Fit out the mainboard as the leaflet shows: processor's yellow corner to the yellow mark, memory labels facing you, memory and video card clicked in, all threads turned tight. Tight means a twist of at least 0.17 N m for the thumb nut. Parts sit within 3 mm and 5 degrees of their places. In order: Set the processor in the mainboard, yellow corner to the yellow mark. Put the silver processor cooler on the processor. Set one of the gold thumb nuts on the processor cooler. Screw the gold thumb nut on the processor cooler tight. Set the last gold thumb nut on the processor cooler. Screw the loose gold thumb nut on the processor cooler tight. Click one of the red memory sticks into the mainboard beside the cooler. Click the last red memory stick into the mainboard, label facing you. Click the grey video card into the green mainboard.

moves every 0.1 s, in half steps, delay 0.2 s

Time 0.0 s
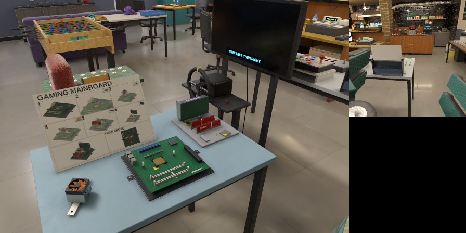C529 R675560430578507562557531424112e594462328

hold
B505500504
B518500516
B533501529
R491504511 B544502539
R491502509 B547502540
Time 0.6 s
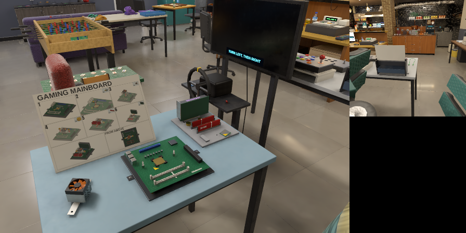C529 R669559436576507564559532426112e591462332

B542501534
B528501524
R506496491 B513500512
R506496491
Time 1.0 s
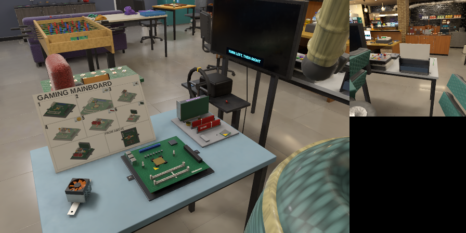C529 R638560465569507572567531433112e573463352

hold
R502500499
hold
hold
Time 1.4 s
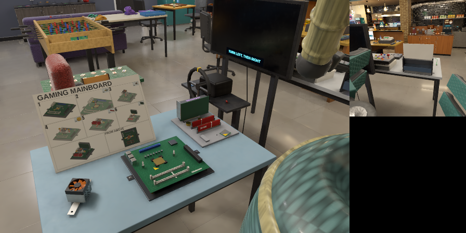C529 R638560465568507573568531433112e572462352

hold
hold
R497502502
R490508507497498500500
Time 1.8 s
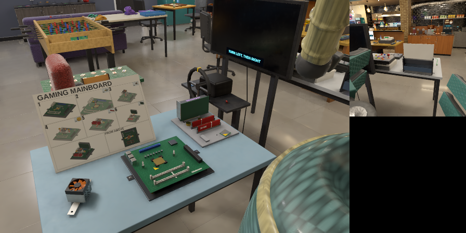C529 R638560465568507573568531433112e572462352

R485514513e504502517
R477522519496496498500e511504526
R468532525494494499500e511506534
R460540530492494499500e510508542
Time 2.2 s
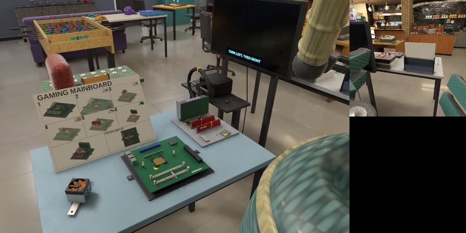C529 R635562467568508573569530434112e573463354

R452544533490492500500e512508548
R445554536490490500500e516512555
R439562538489490498500e519516562
R431570538487488499500e523520567
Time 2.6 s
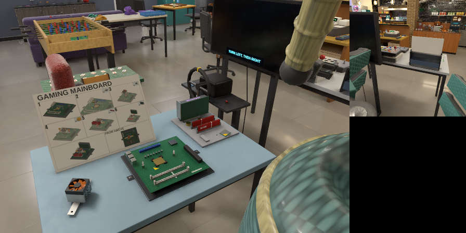C529 R625573475563513577573524436112e575465366

R424574538486488500500e524522573
R418578533487488502500e528526578
R414584531485488503500e530532581
R409588527483488504500e532538585
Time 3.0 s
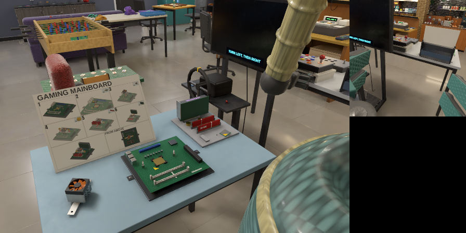C529 R611586482558519579577519439112e578469377

R406588522483488504500e536544587
R403588519485488506500e540550589
R404586513483490507500e542554588
R404582506482492510500e544558587
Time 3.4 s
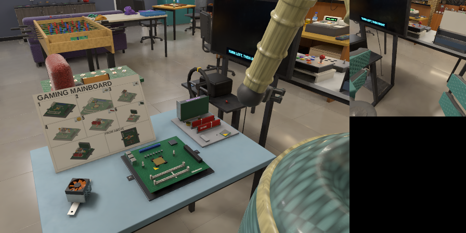C529 R592605488551530581581514443112e584477395

R406576502482494510500e547564584
R410572500482494510500e550570582
R414566499484496511500e553574580
R423556498482498513500e557576575
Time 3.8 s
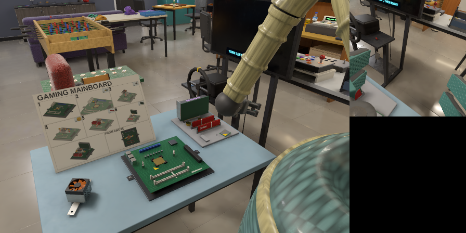C529 R569624489545544577583511445112e594494418

R429548496482500513500e558578569
R437540498482502513500e559580564
R446534499482502513500e559582556
R456526504482504513500e562582550
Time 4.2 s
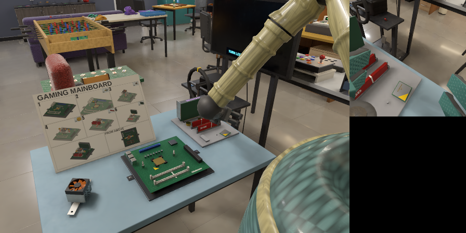C529 R553635489541558570581511443112e605510433

R466520507484506511500e563582544
R474514508484508511500e564580539
R485510510484508511500e563576531
R493504515484508511500e562572525
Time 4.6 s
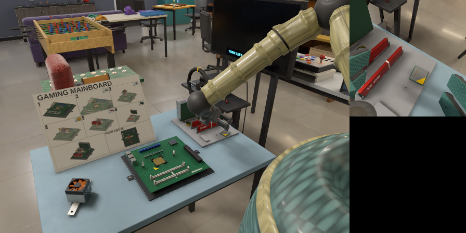C529 R546639490539568561578510439112e615523441

R501502516485508510500e560570519
R509500516485510510500e556566514
R515498519485510510500e556562510
R521496520486508508500e551554506
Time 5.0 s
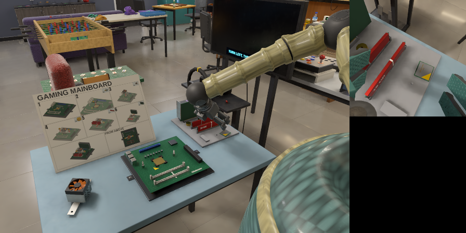C529 R545641493537579548572508431112e630542447

R523496518487508506500e547550504
R524496517490508507500e543546502
R523496516490508507500e539540500
R525496514491506504500e533536499
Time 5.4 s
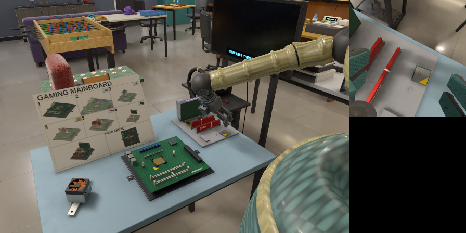C529 R549640497535585539568505427112e638551448

R524494513492506503500e529526497
R520496511495506503500e527522496
R517496507495504503500e522520497
R513498505497502502500e513512498
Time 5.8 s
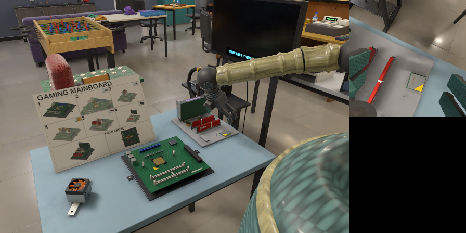C529 R554639500534589531564502424112e646558448

R507496503498502501500e504506499
hold
hold
R500500500
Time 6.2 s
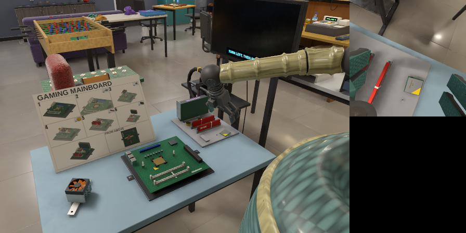C529 R557639501533590529563502422112e649561447

hold
R499500498500500500489
R503502490502500499500
R510506479502500496460
R512512475502500496461
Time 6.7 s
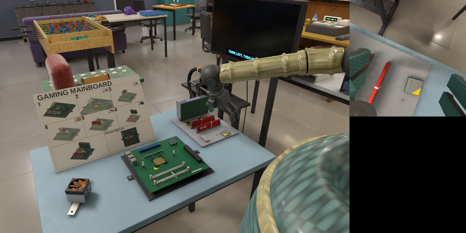C529 R557639501533590529563502422111e649561447

R508514480502502496460
R506522484504502495479
R504534485504500495500e498514504
R504538488502500496500e496518505
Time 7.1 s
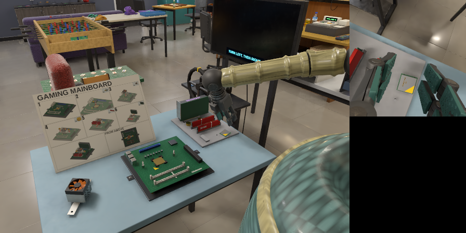C529 R559641497536588530562501422049e650561447

R503534493e493512505
R502526499502500499500e495510503
R499522498e495510503
R499516498e497508502
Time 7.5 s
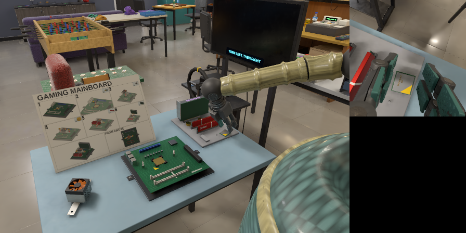C529 R560648495538587531562501422043e649564448

hold
hold
R499498498500500500487
R499498498
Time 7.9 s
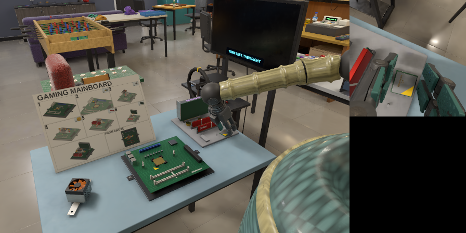C529 R560652495539587532562501422043e649566448

hold
hold
hold
hold
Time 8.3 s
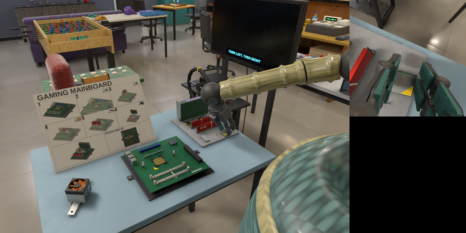C529 R560652495539587532562501422033e649565448

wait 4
R495476493
R491458487501500504500
R477452467501498516500e522490490
R464460449501498526500e539498485
R458472447501496533500e540506484
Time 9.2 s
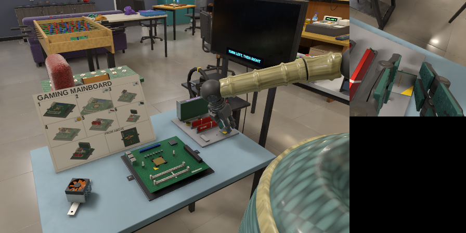C529 R559647493536587532562503422033e651563447

R456482450502496535500e539514485
R455488453504496537500
R453492454504496537500
R451492454504496537500
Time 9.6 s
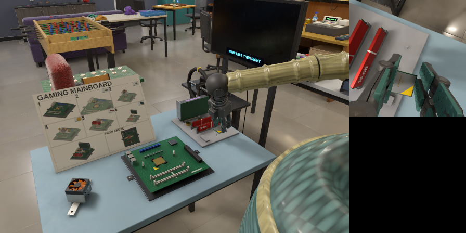C529 R550641482514593535562519424033e659565444

R446492450504496537500
R435492445501498533500e504514499
R426494440498500526500e475510513
R418496438495500518500e450500523
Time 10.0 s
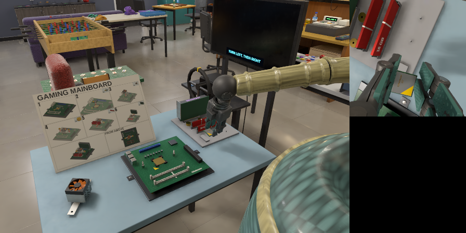C529 R539639472488592538556537426033e663567442

R413496439494502509500e429490530
R414500440490504497500e396480536
R417502448487506485500e377472537
R426502457486508476500e368468531
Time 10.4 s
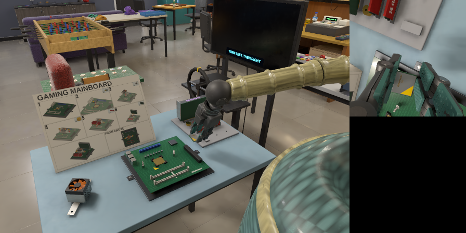C529 R524638460479591536551541425033e654567446

R435502463485508469500e364472525
R440504466487506468500e366480518
R438506470487506468500e366484511
R436512474487506470500e369490504
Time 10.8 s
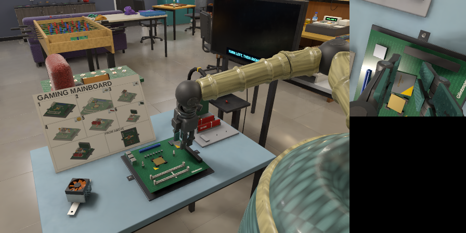C529 R506639450500597526553522418033e619560454

R435516477488506472500e372500499
R447522483492504479500e401510498
R463526489496502488500
R482522495
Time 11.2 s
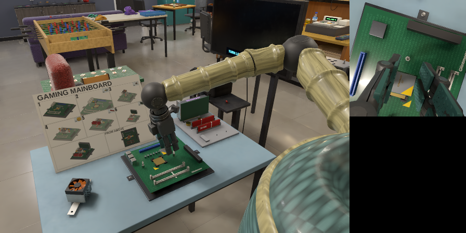C529 R494641445520597517552505415033e598558455

R494514499
R500506500
R500504500
hold
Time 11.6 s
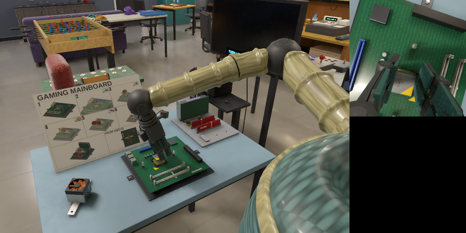C529 R489646444525596515551500414033e589561454

hold
hold
R499500498
R499504498499500498500
R500508500
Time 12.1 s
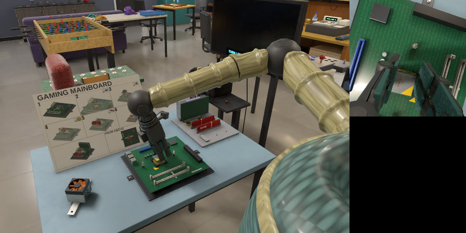C529 R489646444525596515551500414033e589561454

R500510500
R502510499
R502510499
R500508500
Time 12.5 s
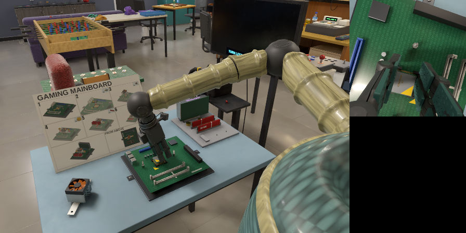C529 R489648444526595515551500414033e589562454

R499508498
R499506498
R499506498
R500500500
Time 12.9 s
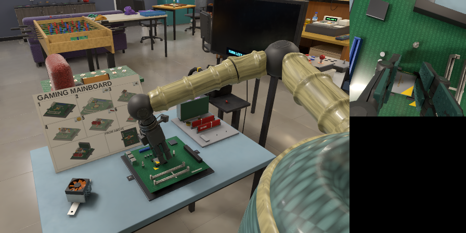C529 R489650444526595515551500414033e588562454

hold
hold
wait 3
R499500498500502500509
hold
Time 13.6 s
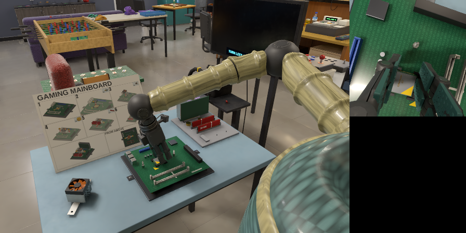C529 R489650444526596515551500414033e588562454

R498500501499500498500
hold
R499490498498498501500
R494470495501496504500
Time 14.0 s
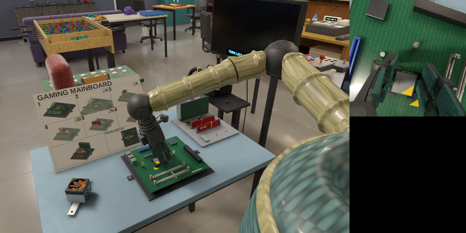C529 R489650444526595514551499414042e588562454

R486454490501490509500e510480498
R471456483500474517500e520490501
R462466478498460526500e528498502
R460476477501454529500e531502503
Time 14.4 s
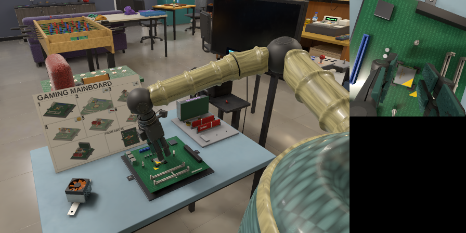C529 R487643443521597516556502417042e589559454

R458478475505452528503e529504504
R456482472508450529500e524508503
R452484470511446526510e519508503
R449486469517440525500e508508501
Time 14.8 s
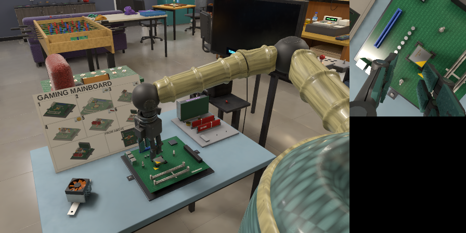C529 R478638437495598521579517441045e595559455

R443486467523434518511e496502501
R440486464523430508500e479496498
R439486462524430500514e461486493
R439488462526428492500e449478489
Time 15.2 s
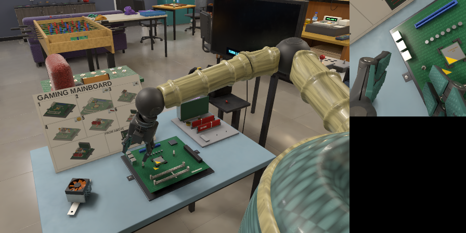C529 R467635431470592525593534485064e596560455

R440490459525428487512e439476486
R438492460523428484500e439478486
R440492459522428482500e435484484
R438494460517428483500e437486483
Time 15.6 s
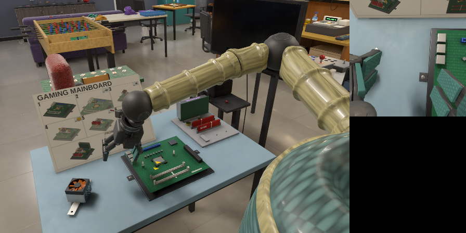C529 R454633423464590523588525540087e586556453

R437496459515428482500e437492483
R437496459512428486500e437504483
R434500454510426493503e445516487
R431506453510428500500e449526489
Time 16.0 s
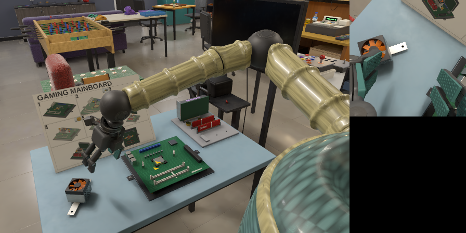C529 R440631414465592516556507582087e571553449

R437512459510440503500e452530490
R454520469506460505500e467530494
R473520482503480505500
R490512492
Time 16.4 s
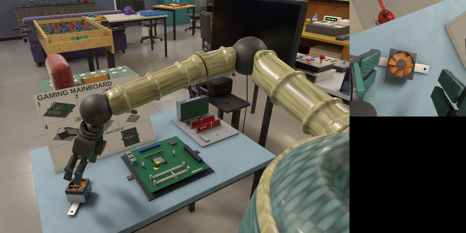C529 R426633405461592504512500599090e559557446

hold
hold
hold
hold
hold
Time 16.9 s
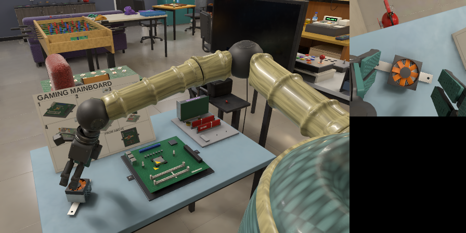C529 R424636403460591503507500600090e557560446

hold
R502500499
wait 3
R500522500500498500483
R500542500499498498481e495526503
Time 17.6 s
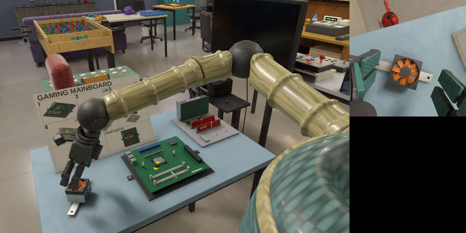C529 R424636403460591503507500600090e557560446

R499550498e493534505
R498544501
R500538500
R502532499
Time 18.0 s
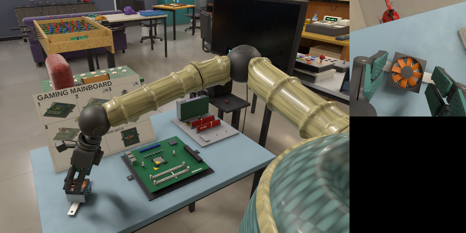C529 R424644403460592502506500600071e555565446

R500520500
hold
hold
R502498499500500500480
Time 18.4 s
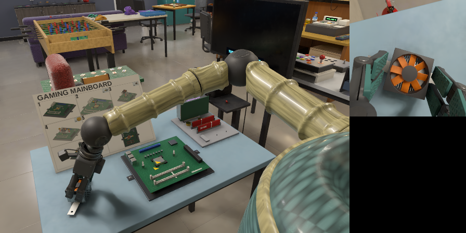C529 R424650403460592502506500600071e555567446

hold
hold
hold
hold
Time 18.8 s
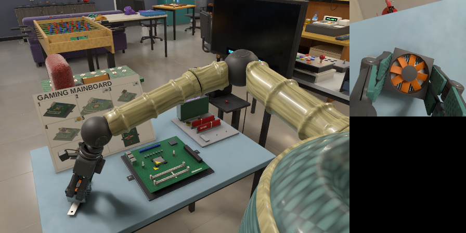C529 R424650403460592502506500600057e555567446

hold
R504476502500502500500e508490501
R513454508501506502500e519476503
R539442524506516501500e539456507
R565444537509528499500e556446510
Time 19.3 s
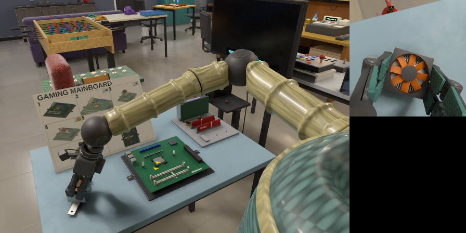C529 R425648404460592503507500600057e555566447

R583452549508538501500e570448512
R588464553505542504500e578458514
R592472555499544506500e586474515
R592476555492544506500e595486517
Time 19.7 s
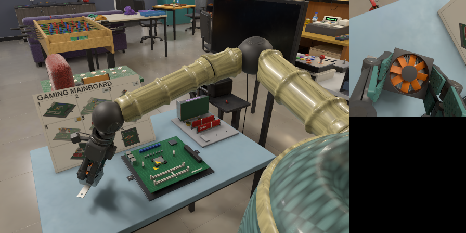C529 R437637411461591515526496597057e567556449

R593480557489544505500e596492516
R595484556490546502500e594494512
R595488556493546500500e588492507
R595492556495544496500e580492503
